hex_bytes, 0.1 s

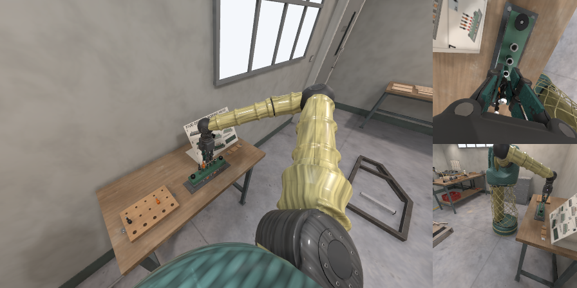R -53 637 623, 1 100 -1, 68 -1 -73, 16. Base. Camera 1607, 0 64 77, 100 0 0

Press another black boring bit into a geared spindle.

800800800800800800FFF800800800
